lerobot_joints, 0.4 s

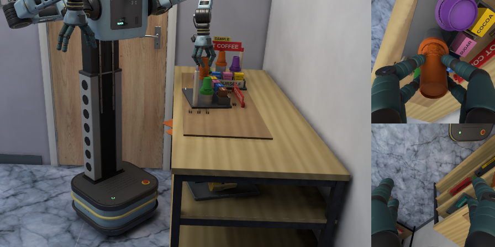R joints -49 80 75 124 99 -115 -63, 319 -412 308, 0 0 -100, 0 100 0, 112, tips 19 -66 131, 19 66 131, -19 66 131, -19 -66 131. L joints -54 141 45 111 -76 57 137, 476 172 186, 14 -3 -99, 21 98 0, 21, tips 19 19 131, 19 -18 131, -19 -19 131, -19 20 131. Torso joints 778. Base. Camera 1597 -1224 619, -61 70 -39, 74 67 6
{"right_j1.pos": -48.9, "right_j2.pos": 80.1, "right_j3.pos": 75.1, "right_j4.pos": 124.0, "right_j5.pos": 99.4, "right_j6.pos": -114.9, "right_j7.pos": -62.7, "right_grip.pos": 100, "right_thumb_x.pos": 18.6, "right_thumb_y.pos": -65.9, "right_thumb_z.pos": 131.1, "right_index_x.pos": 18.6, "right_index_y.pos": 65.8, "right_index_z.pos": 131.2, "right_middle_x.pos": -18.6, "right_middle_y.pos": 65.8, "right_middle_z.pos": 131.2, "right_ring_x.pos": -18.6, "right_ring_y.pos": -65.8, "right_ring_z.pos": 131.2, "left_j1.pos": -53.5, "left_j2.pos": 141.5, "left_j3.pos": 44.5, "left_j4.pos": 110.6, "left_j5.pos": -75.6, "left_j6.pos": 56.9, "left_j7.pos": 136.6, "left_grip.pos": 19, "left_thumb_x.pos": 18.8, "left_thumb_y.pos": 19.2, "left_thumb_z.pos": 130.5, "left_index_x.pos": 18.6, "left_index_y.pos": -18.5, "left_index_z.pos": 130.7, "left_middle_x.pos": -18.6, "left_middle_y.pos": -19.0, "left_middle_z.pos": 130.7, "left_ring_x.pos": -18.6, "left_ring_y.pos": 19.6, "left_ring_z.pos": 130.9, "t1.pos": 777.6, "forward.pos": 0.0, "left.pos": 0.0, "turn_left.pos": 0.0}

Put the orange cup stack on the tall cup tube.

{"right_j1.pos": -49.0, "right_j2.pos": 80.0, "right_j3.pos": 75.1, "right_j4.pos": 124.1, "right_j5.pos": 99.3, "right_j6.pos": -114.8, "right_j7.pos": -62.7, "right_grip.pos": 100, "right_thumb_x.pos": 18.6, "right_thumb_y.pos": -65.8, "right_thumb_z.pos": 131.2, "right_index_x.pos": 18.6, "right_index_y.pos": 65.7, "right_index_z.pos": 131.2, "right_middle_x.pos": -18.6, "right_middle_y.pos": 65.7, "right_middle_z.pos": 131.2, "right_ring_x.pos": -18.6, "right_ring_y.pos": -65.7, "right_ring_z.pos": 131.2, "left_j1.pos": -56.8, "left_j2.pos": 142.5, "left_j3.pos": 43.1, "left_j4.pos": 110.3, "left_j5.pos": -78.9, "left_j6.pos": 53.4, "left_j7.pos": 138.6, "left_grip.pos": 6, "left_thumb_x.pos": 18.5, "left_thumb_y.pos": 12.8, "left_thumb_z.pos": 128.6, "left_index_x.pos": 18.6, "left_index_y.pos": -7.1, "left_index_z.pos": 126.8, "left_middle_x.pos": -18.6, "left_middle_y.pos": -6.1, "left_middle_z.pos": 126.5, "left_ring_x.pos": -18.6, "left_ring_y.pos": 6.5, "left_ring_z.pos": 126.6, "t1.pos": 778.4, "forward.pos": 0.0, "left.pos": -0.1, "turn_left.pos": 0.0}
